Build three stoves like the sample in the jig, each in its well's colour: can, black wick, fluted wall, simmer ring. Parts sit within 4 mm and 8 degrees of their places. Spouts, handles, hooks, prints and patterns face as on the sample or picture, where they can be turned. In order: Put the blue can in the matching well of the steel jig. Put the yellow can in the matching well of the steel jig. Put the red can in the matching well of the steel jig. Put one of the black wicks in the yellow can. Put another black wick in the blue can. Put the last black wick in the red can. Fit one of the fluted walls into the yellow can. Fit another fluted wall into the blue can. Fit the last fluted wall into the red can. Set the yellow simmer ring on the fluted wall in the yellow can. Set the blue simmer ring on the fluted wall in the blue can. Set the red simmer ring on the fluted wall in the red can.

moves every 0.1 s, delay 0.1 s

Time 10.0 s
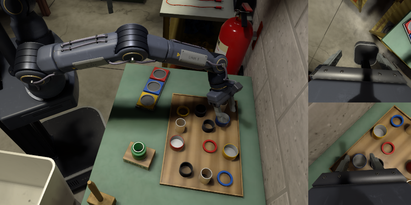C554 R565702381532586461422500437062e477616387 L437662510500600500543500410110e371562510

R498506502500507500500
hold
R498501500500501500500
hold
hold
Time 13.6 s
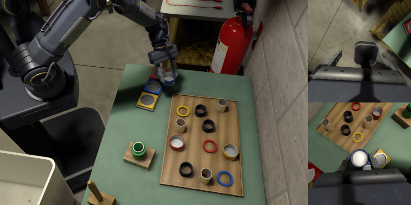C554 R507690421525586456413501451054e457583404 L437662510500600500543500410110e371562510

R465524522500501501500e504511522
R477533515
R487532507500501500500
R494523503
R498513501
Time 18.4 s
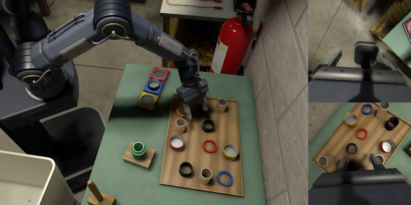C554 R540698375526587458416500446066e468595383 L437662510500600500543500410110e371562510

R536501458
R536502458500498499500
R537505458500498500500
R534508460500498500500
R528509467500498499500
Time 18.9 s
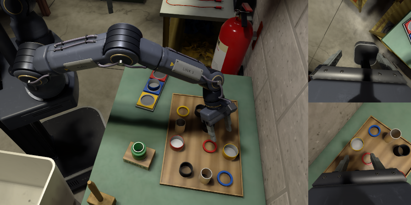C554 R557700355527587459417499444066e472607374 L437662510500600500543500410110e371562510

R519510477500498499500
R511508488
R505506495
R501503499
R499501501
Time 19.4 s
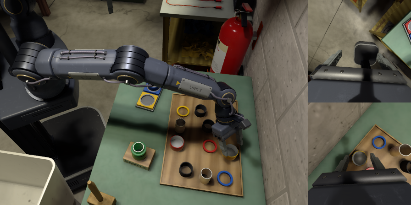C554 R565705346529587459419500442066e476622370 L437662510500600500543500410110e371562510

hold
hold
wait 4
R498498501
hold
hold
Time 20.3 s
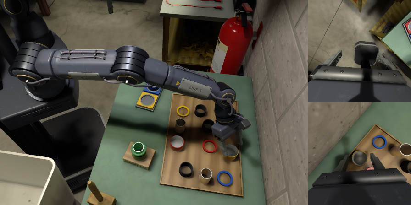C554 R565705346529587459419500442066e476621371 L437662510500600500543500410110e371562510

R499499501
hold
R499500501
R500506500
R500513500
R499516500
R499513501
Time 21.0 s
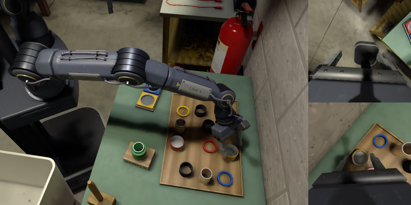C554 R565708346529587459419500442066e477624371 L437662510500600500543500410110e371562510

R499508501
hold
hold
R499498500500500500486
R499498500
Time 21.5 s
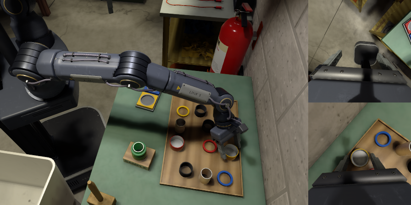C554 R565712346529587459419500442066e477627371 L437662510500600500543500410110e371562510

hold
hold
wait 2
R499497500
R498489501
R496479503
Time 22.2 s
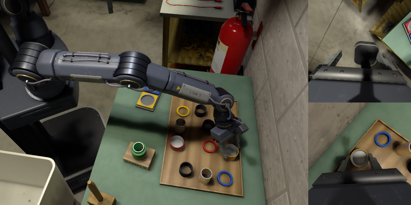C554 R565712346529587459419500442054e477626371 L437662510500600500543500410110e371562510

R487469510e491466496
R477465518
R467468526500501500500
R459476531
R455484534500502500500
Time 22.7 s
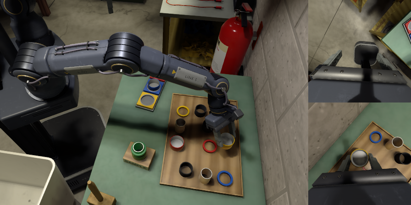C554 R555697355529587459418500442054e470603372 L437662510500600500543500410110e371562510

R455489534500503500500
R454493535500503500500
R454495534500503501500
R454497535500503501500
R454499535500503501500
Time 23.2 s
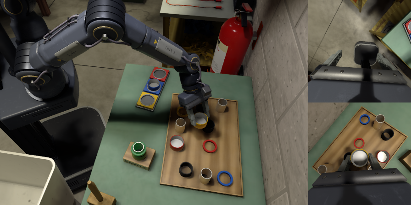C554 R534693371528586458416501446054e463589379 L437662510500600500543500410110e371562510

R454500536500503500500
R455501535500503500500
R455502535500503500500
R454505535500503501500
R454507535500503501500e497497518
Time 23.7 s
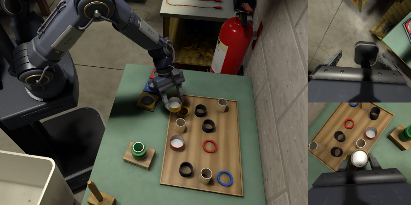C554 R511693390526586457413501450054e456580389 L437662510500600500543500410110e371562510

R456510534500503501500
R460515531500502500500
R464520527500502500500
R476520518
R486518510
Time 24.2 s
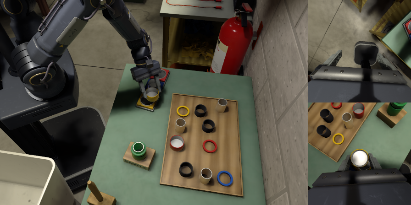C554 R488701408523586455411500454054e457582403 L437662510500600500543500410110e371562510

R494512504501501500500
R497507501
R499503500
hold
hold
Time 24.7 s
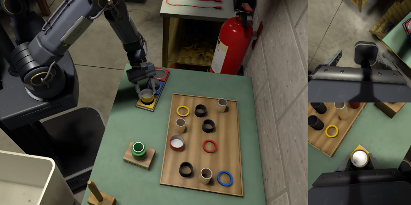C554 R486706410523587456411501455054e458584406 L437662510500600500543500410110e371562510

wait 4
R500500499
hold
R500500499
hold
hold
R499503499
R498507499
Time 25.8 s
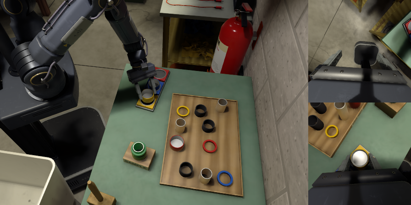C554 R486706410523587456411501455054e459585406 L437662510500600500543500410110e371562510

R498509499
R499510500
R499508500
R499506500
hold
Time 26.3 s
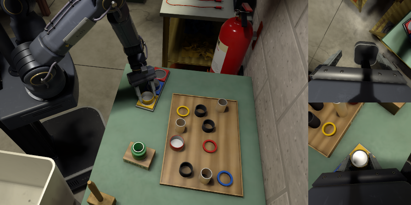C554 R486711409523587456411501455054e461588408 L437662510500600500543500410110e371562510

hold
hold
R499499500500500500511
hold
hold
hold
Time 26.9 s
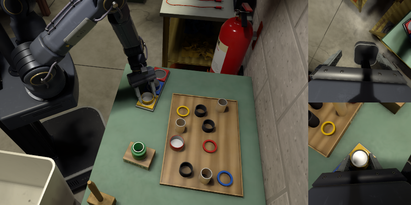C554 R486712410523587456411500455065e461588408 L437662510500600500543500410110e371562510

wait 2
R499495499
R499487499
R502476495
R507467487
R513469474
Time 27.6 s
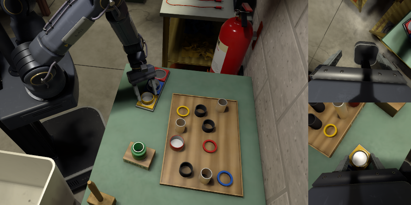C554 R487705408523587456411501455065e457582402 L437662510500600500543500410110e371562510

R520479462500499500500
R524490454
R526496452499499500500
R526499453499498500500
R525500453
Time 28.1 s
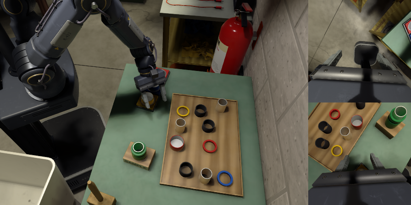C554 R498697387523587456411500454065e454578388 L437662510500600500543500410110e371562510

R525499452
R525499453500499499500
R525502454500498500500
R522508459500498500500
R516512469
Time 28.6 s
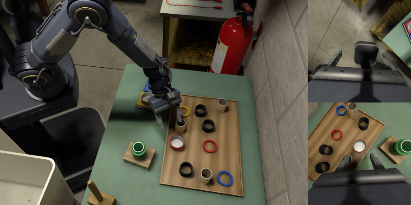C554 R511698363524587456413499451065e457582377 L437662510500600500543500410110e371562510

R509514482500499499500
R504512493
R501508497
R499504500
hold
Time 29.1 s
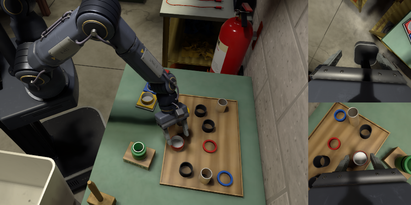C554 R515705355525587457413500450065e460587376 L437662510500600500543500410110e371562510

R499499501
hold
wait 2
R499507500
R499515500
R499518499
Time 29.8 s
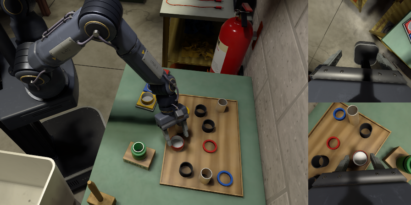C554 R515707356525587457413500450065e461587376 L437662510500600500543500410110e371562510

R499514499e509512501
R499509500e505508499
hold
hold
R498498500500500500486
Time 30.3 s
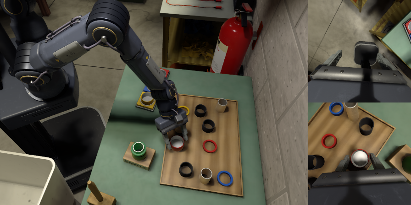C554 R515712355525587457413500450065e465592377 L437662510500600500543500410110e371562510

hold
R499499500
hold
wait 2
R499498500
R499490500
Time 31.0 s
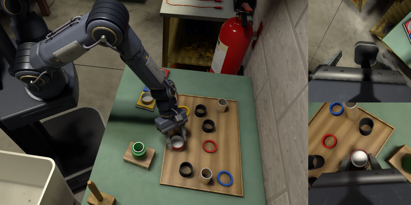C554 R515712355525587457413500450054e464592377 L437662510500600500543500410110e371562510

R499478501
R499462504
R498451508500499500500
R496447517
R494453527
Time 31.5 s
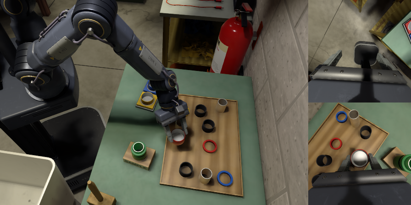C554 R515698357525587457414500450054e456583374 L437662510500600500543500410110e371562510

R492467541500499500500
R490483551
R490494556499499500500
R489498558499499500500
R489500556500498500500
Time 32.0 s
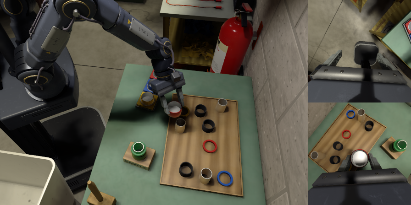C554 R512684379526586457415500448054e449575380 L437662510500600500543500410110e371562510

R490500556
R490500556500498500500
R489500559
R489500556500498500500
R489500558
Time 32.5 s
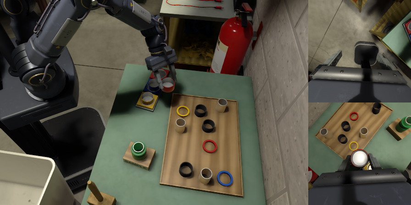C554 R506684412527586457416500445054e453578398 L437662510500600500543500410110e371562510

R489500556500498500500
R489502557501498500500e506514532
R490511552501498500500e508519533
R491523547500498500500e509525536
R493537534500498500500
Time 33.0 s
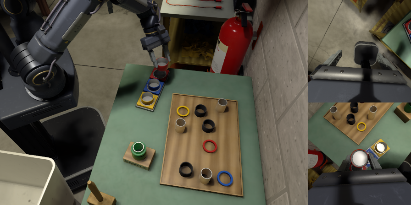C554 R501687441529587459418500442054e456586416 L437662510500600500543500410110e371562510

R496543520
R498537508
R499526503501499500500
R499515500
R500508499
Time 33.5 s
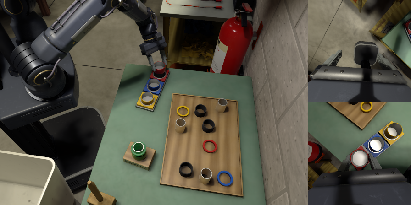C554 R500705449529587459419500441054e460597425 L437662510500600500543500410110e370562510

R500503499
hold
hold
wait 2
R500503500
R500507500
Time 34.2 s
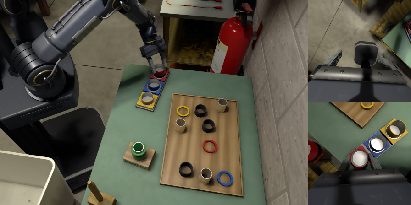C554 R500707449529587460419500441054e461597425 L437662510500600500543500410110e371562510

R500509499
R499509499
R499507499
R500505500
R500503500
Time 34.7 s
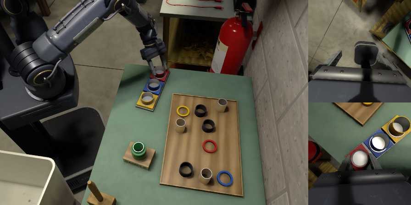C554 R500711449529587460419500441054e462601427 L437662510500600500543500410110e371562510

hold
hold
R499500499500500500511
R499499499
hold
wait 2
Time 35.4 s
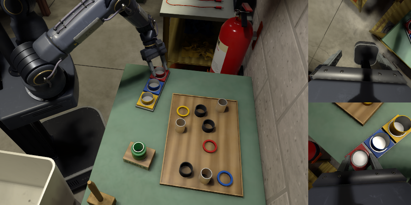C554 R500711449529587459419500441065e462601427 L437662510500600500543500410110e371562510

R499498500
R499491500
R501483498
R509476487
R518473475500500500460
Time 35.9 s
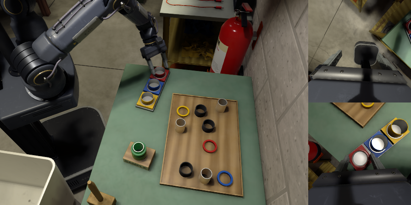C554 R502705448529587460419500441065e461597424 L437662510500600500543500410110e371562510

R526478464500500500460
R529485459500500500460
R532491457
R532494457500500500460
R533496455500500499468
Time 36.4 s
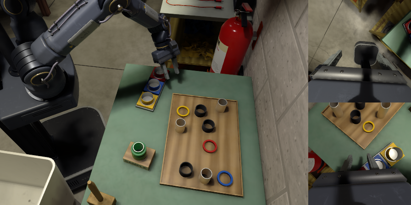C554 R515698429529587460419500441038e462592412 L437662510500600500543500410110e371562510

R532497456
R532498457
R532499456e510509474
R531501458500499500500
R532501456
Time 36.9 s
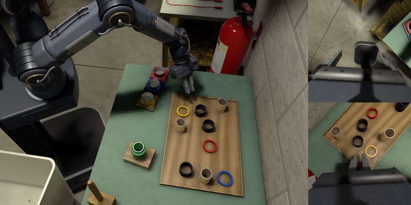C554 R534698404530587460420500441013e467595395 L437662510500600500543500410110e370562510

R532502457
R532504457
R529507460
R525508466
R519509474
